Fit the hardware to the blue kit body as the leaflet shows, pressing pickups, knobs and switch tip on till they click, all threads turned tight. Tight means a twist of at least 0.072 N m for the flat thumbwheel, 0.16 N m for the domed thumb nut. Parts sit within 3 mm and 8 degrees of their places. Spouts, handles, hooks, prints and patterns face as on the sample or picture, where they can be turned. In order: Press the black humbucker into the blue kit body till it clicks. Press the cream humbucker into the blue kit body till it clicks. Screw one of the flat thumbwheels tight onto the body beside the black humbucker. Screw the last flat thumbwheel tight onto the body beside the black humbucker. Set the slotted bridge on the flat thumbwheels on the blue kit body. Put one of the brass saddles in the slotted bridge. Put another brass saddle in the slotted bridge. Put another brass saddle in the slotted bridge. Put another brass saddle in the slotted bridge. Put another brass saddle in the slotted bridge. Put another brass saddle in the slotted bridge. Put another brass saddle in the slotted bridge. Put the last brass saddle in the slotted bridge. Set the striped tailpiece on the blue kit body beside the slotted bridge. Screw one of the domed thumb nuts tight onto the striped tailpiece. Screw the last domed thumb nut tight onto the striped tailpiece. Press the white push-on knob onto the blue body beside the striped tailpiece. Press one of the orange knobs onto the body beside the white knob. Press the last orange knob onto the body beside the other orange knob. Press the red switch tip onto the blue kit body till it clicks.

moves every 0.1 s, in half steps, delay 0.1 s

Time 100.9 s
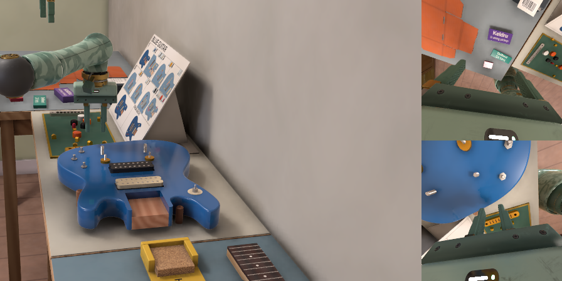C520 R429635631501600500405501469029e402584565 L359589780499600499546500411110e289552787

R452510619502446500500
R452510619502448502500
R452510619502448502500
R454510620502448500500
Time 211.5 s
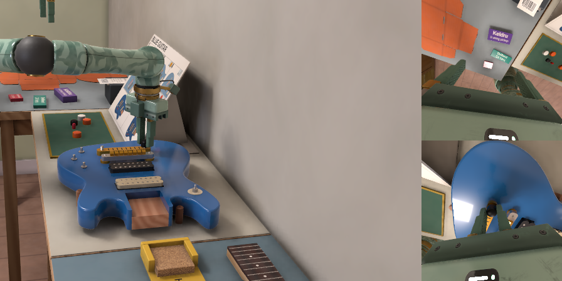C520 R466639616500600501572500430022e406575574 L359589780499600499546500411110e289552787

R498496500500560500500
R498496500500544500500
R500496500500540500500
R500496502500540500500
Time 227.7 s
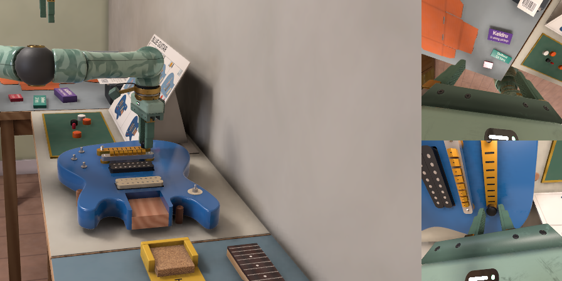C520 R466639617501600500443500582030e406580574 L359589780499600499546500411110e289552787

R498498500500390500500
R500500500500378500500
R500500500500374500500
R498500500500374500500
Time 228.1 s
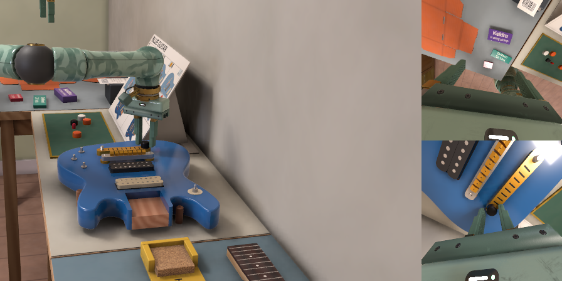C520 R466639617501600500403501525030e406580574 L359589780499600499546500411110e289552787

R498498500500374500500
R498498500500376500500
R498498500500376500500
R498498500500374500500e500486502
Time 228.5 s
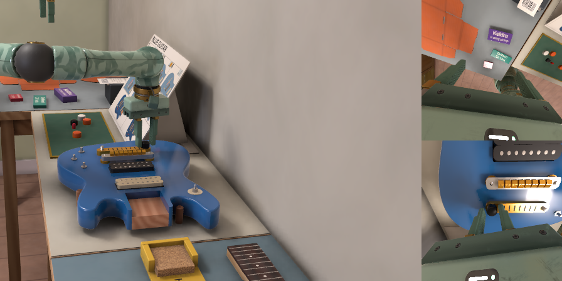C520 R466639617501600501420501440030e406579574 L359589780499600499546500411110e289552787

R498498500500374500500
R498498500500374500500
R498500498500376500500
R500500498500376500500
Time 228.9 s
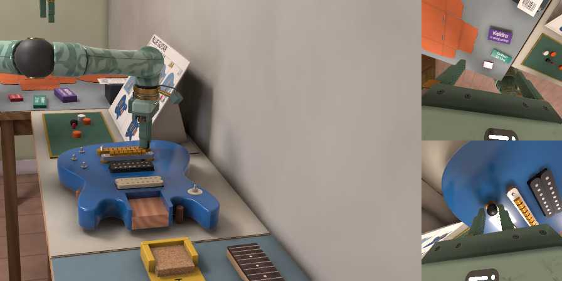C520 R465639617500600501498501400030e406576574 L359589780499600499546500411110e289552787

R500500498500374500500
R500498500500374500500
R498498500500374500500
R498498500500374500500
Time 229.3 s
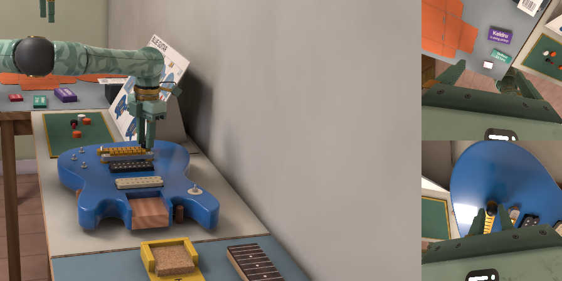C520 R466639617500600500583500445030e406575574 L359589780499600499546500411110e289552787

R498500498500376500500
R500498500500376500500e502490504
R500498500500374502500
R500498500500374502500
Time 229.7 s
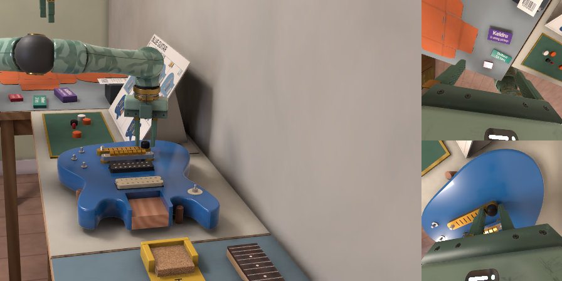C520 R466639616500600500595500530030e406574575 L359589780499600499546500411110e289552787

R500498498500376500500
R500498498500376500500
R498500500500378500500
R498500502500402500500
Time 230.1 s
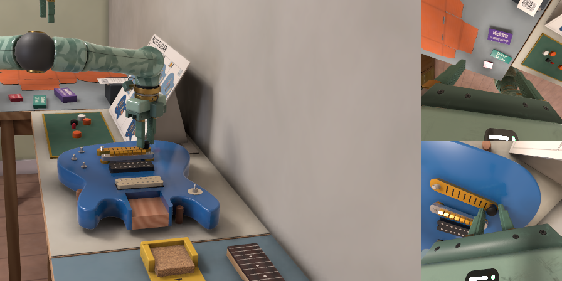C520 R466639616501600500546500589030e406573575 L359589780499600499546500411110e289552787

R500500500500432500488
R500498498500462500500
R500498500500480500500
hold
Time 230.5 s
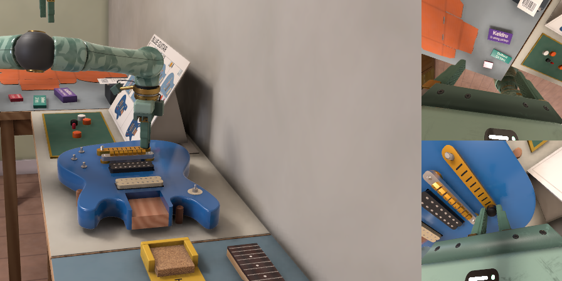C520 R466639616501600500504500600022e406573575 L359589780499600499546500411110e289552787

R500498500500498500495
hold
hold
R500498500500524500500e502494504
R500498500500552500500
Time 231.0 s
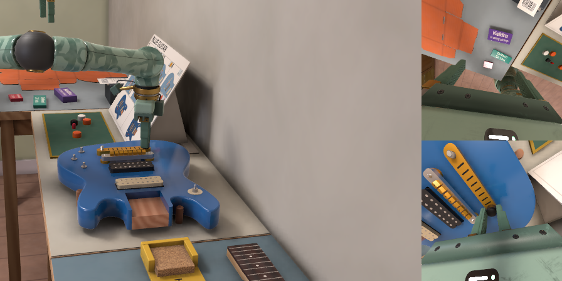C520 R466639616501600500504500600022e406573575 L359589780499600499546500411110e289552787

R500498500500584500500
R500498500500608500500
R498498498500622500500
R498498498500626500500
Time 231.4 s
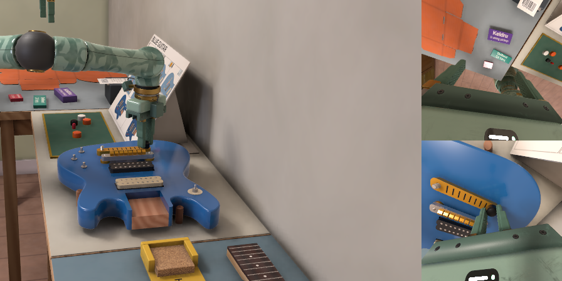C520 R466639616500600500571500570022e406573575 L359589780499600499546500411110e289552787

R498498500500626500500
R498498500500626500500
R498498500500626500500
R498498500500626500500e498500498
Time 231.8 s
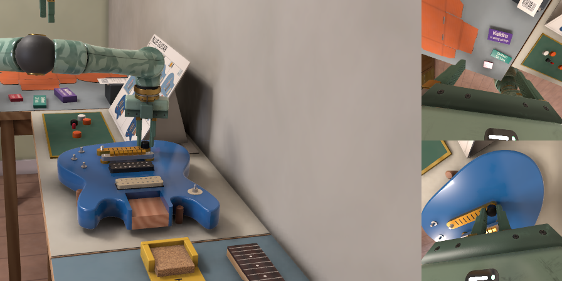C520 R466639616500600500600500499022e406575575 L359589780499600499546500411110e289552787

R498498500500624500500
R498498500500624500500
R498498500500626500500
R498498500500626500500
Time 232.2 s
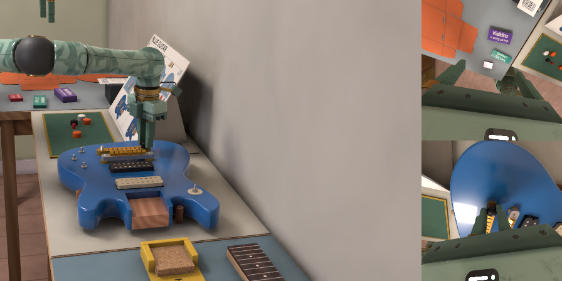C520 R466639616500600501562501422022e406575574 L359589780499600499546500411110e289552787

R498498500500626500500
R498498502500624500500
R498498502500626500500
R498498502500626500500e500498500
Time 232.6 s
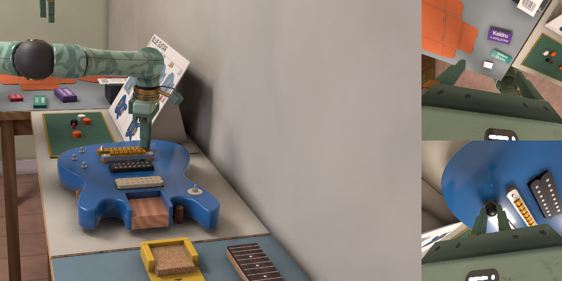C520 R466639616501600501466501406022e406578574 L359589780499600499546500411110e289552787

R498498502500624500500
R500498502500624500500
R500498502500626500500
R500498502500626500500
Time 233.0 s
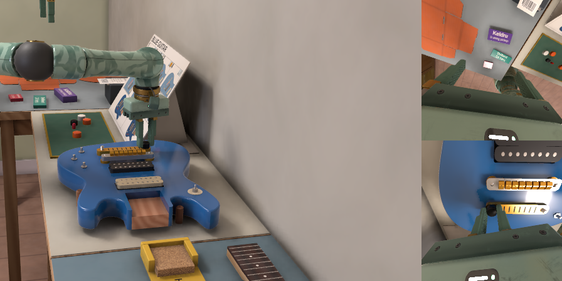C520 R466639616501600501410501457022e406578573 L359589780499600499546500411110e289552787

R500498500500626500500
R500498500500624500500
R500498500500624500500
R500498500500620500500
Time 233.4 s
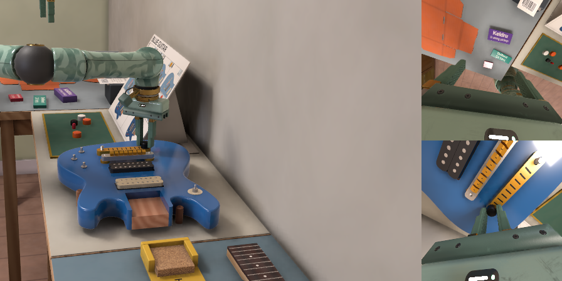C520 R466640616501600500410501543022e406580573 L359589780499600499546500411110e289552787

R500498500500598500500
R500498500500570500510
R500498500500540500508
hold
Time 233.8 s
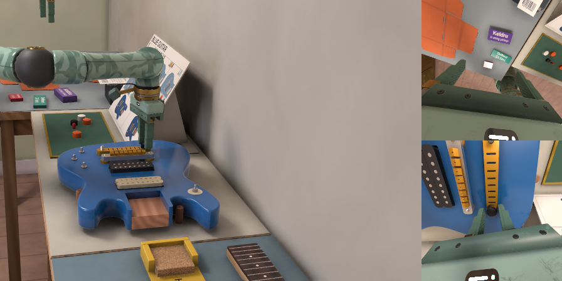C520 R466639616501600500453501588032e406581573 L359589780499600499546500411110e289552787

R500498500500484500500
R500498500500452500500e498490500
R500498502500416500500
R498500502500390500500
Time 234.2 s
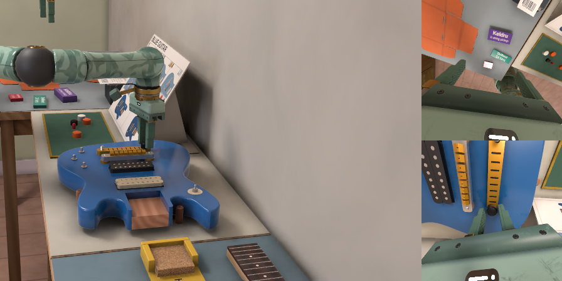C520 R466639616501600500437501578030e407581574 L359589780499600499546500411110e289552787

R498500500500378500500
R498500498500376500500
R498498500500376500500
R498498500500374500500
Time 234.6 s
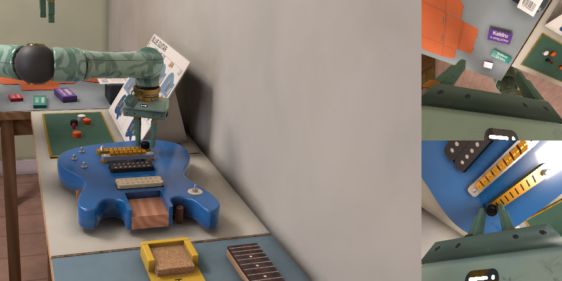C520 R466640617501600500400501502030e406580573 L359589780499600499546500411110e289552787

R500498500500374500500
R498500500500374500500e502484504
R498498500500374500500
R498498500500374500500
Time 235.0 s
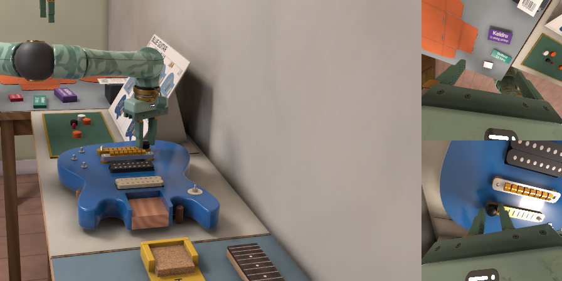C520 R466640617501600501436501423030e406578574 L359589780499600499546500411110e289552787

R498498500500376500500
R500500498500376500500
R500500498500374500500
R498498500500374500500
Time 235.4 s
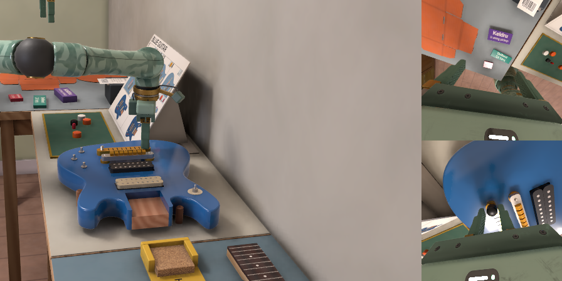C520 R466640616500600501520501402030e406576574 L359589780499600499546500411110e289552787

R498498500500376500500
R498498498500376500500
R500500498500374500500
R500498500500374500500
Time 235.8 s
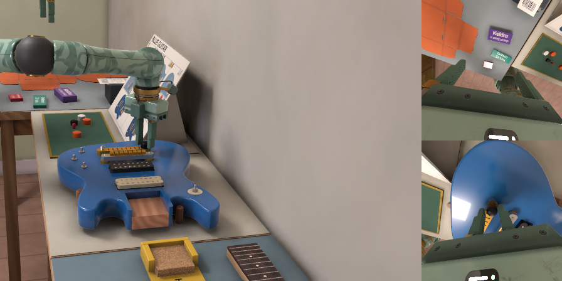C520 R466639616500600500593500464030e406575574 L359589780499600499546500411110e289552787

R500498500500374500500
R498498500500374500500e502490504
R498500500500376500500
R500500500500376500500
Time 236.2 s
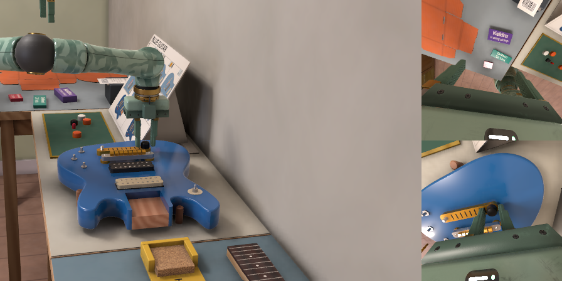C520 R466639616501600500586500551030e406574575 L359589780499600499546500411110e289552787

R500498500500374500500
R500498498500378500500
R500498498500404500500
R500500500500432500488
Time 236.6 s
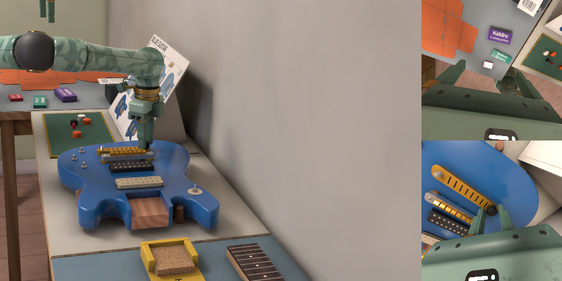C520 R466639616501600500528500596030e406573575 L359589780499600499546500411110e289552787

R500500500500460500500
R498500500500480500500
hold
hold
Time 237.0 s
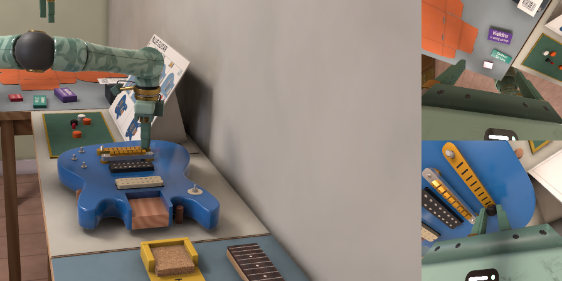C520 R466639616501600500502500600022e406573575 L359589780499600499546500411110e289552787

R498500500500500500494
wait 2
R498498500500524500500
R498498500500552500500
R498498500500584500500e502498502
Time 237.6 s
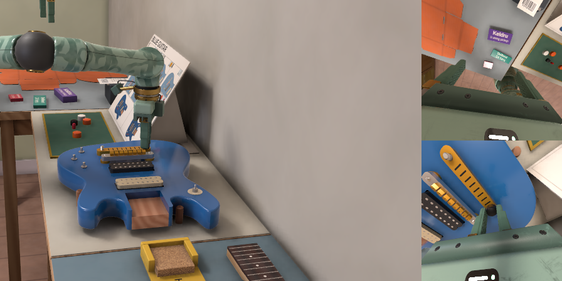C520 R466639616501600500513500599022e406573575 L359589780499600499546500411110e289552787

R498498500500604500500
R500498500500476500500
hold
hold
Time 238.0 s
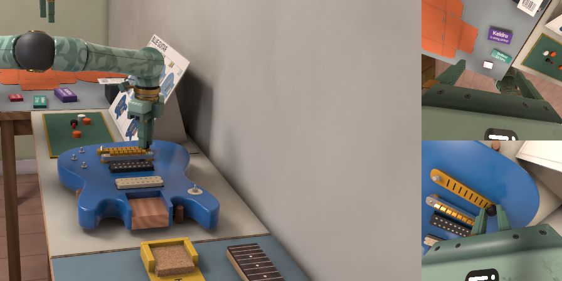C520 R466639616501600500529500596022e406573575 L359589780499600499546500411110e289552787

hold
hold
R498498500500516500490
R498500500500534500500
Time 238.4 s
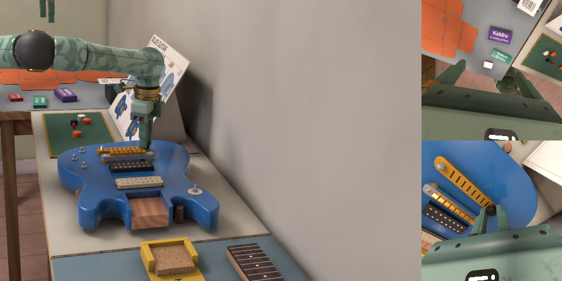C520 R466639616501600500525500597022e406573575 L359589780499600499546500411110e289552787

R498500500500542500500
R498500500500542500500
R498500500500534500500
R500498500500488500500
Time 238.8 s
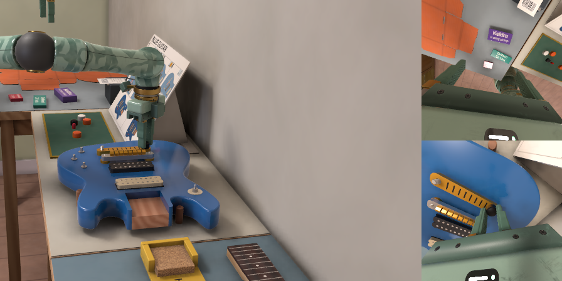C520 R466639616501600500552500585022e406573575 L359589780499600499546500411110e289552787

hold
hold
hold
hold
R500498500500514500500
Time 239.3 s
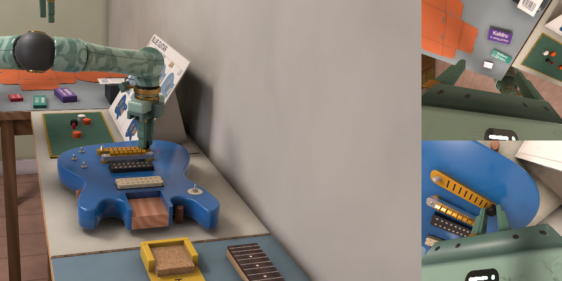C520 R466639616501600500544500590021e406573575 L359589780499600499546500411110e289552787

R500498500500530500500
R500498500500542500500
R500498500500542500510
R500498500500536500500
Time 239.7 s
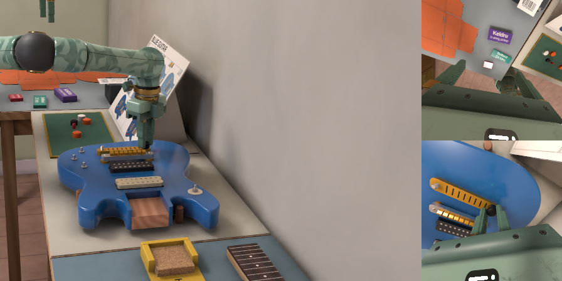C520 R466639616500600500557500582021e406573575 L359589780499600499546500411110e289552787

R498498500500528498500
R498500500500516498500
R498500498500506500500
hold
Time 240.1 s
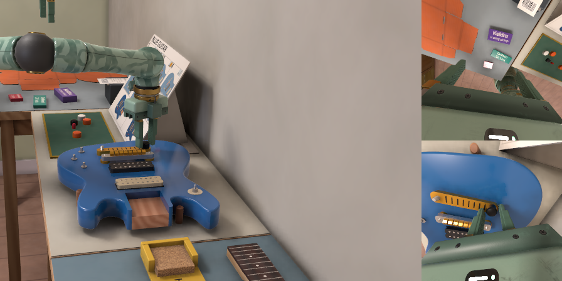C520 R466639616501600500572499569031e406574575 L359589780499600499546500411110e289552787

hold
hold
R500498500
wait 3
R498482500
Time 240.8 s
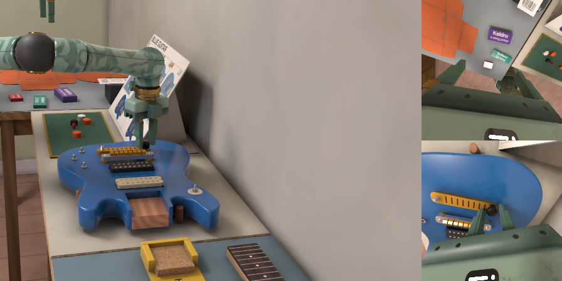C520 R466639616500600500572500569031e406574575 L359589780499600499546500411110e289552787

R496466504
R481458524500492500500
R460464550500482500503
R441482578500472500500
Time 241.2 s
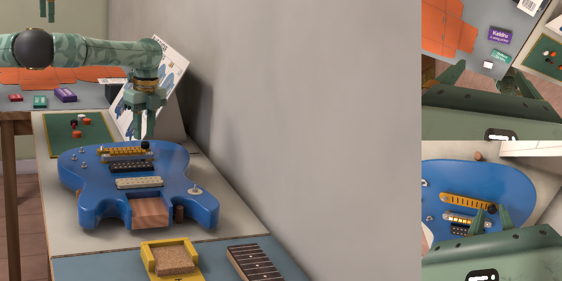C520 R463633620501600500570500572031e406572575 L359589780499600499546500411110e289552787

R425500596500466500500
R418512605500464500500
R417514607500464502500e516490538
R420516606502464502500e518488550
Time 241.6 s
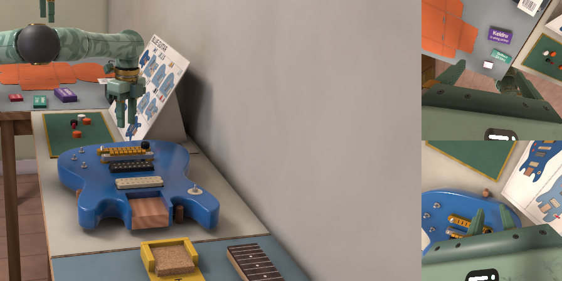C520 R446634642501600499548500588034e408569580 L359589780499600499546500411110e289552787

R418516605502464502500e520494557
R418516605502464500500e521498565
R417516607502464500500
R417516607502464502500
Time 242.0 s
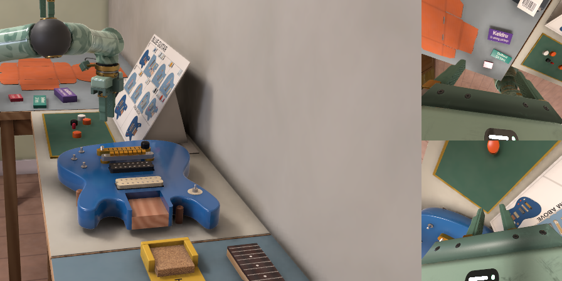C520 R431637661501600500527500596034e411568590 L359589780499600499546500411110e289552787

R417516607500464502500
R417518607500464500500
R419518608502464500500
R422520602502466500500
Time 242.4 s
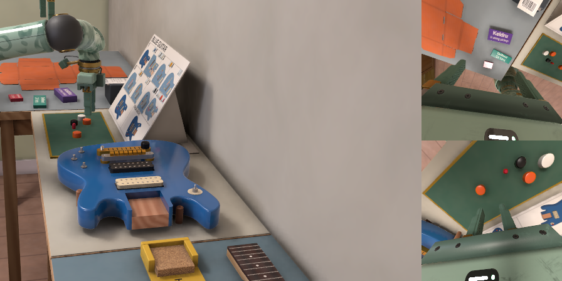C520 R414640683501600499501501600034e414568609 L359589780499600499546500411110e289552787

R429524593502468500500
R444532572502472502500
R462538550502478502500
R481534526502488500500
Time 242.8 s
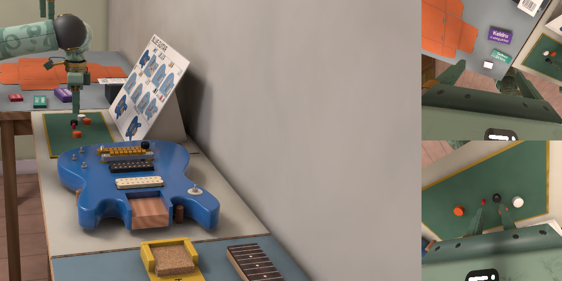C520 R401646700500600500480500598034e412571629 L359589780499600499546500411110e289552787

R493524509502494500500
hold
R500504500
hold
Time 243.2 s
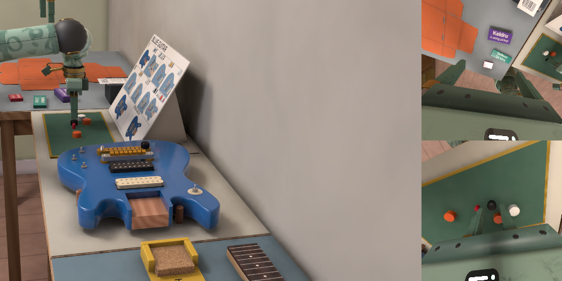C520 R399650702500600500476500597034e412574633 L359589780499600499546500411110e289552787

hold
R498498498
hold
hold
hold
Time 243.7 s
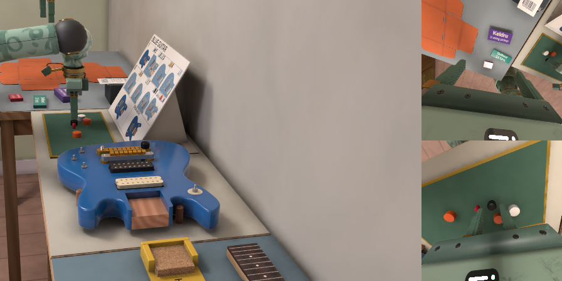C520 R399650702500600501476499597034e412574633 L359589780499600499546500411110e289552787

R500508500500502500500
R498518500
R498526498
R498524498
R500518500
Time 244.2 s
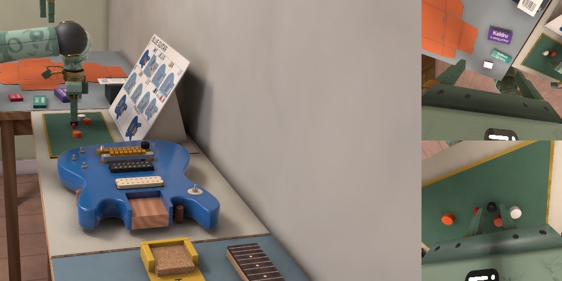C520 R399654702500600500477500597034e412576633 L359589780499600499546500411110e289552787

R500512500
hold
hold
R500498500500502498483
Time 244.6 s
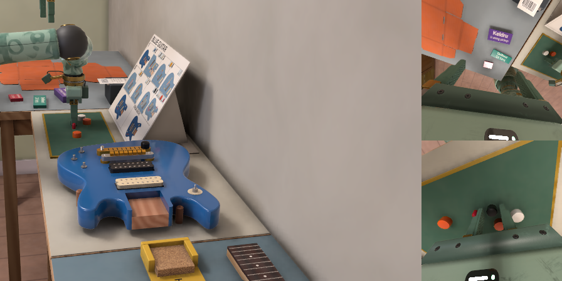C520 R399657702500600501477499597034e412578634 L359589780499600499546500411110e289552787

R498500500
R498500500498500500500
hold
R500500498500500500494
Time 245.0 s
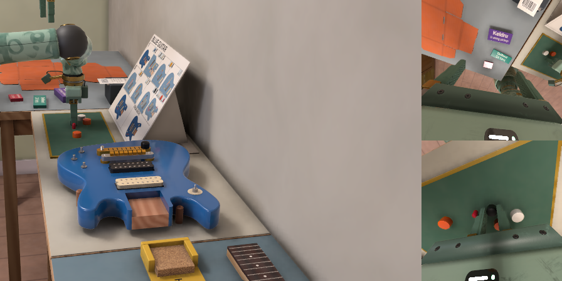C520 R399657702500600500477500597023e412578634 L359589780499600499546500411110e289552787

hold
hold
hold
hold
R500488500
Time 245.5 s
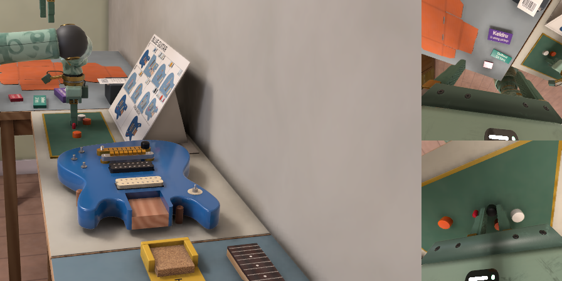C520 R399657702501600500477500597023e412578634 L359589780499600499546500411110e289552787

R500472496
R506456481
R515448459500502500500
R528450427500506500500
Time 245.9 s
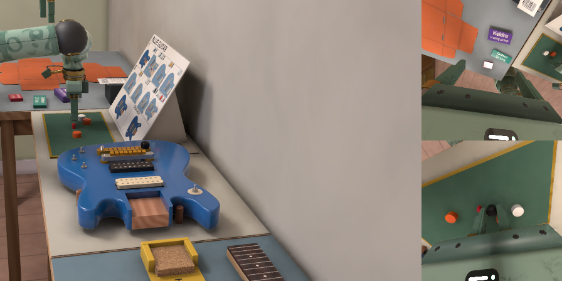C520 R400651699501600500477500597023e412575632 L359589780499600499546499411110e289552787

R540458400500506500500
R545468384500506502500
R548474379498506502500
R548476379498506500500
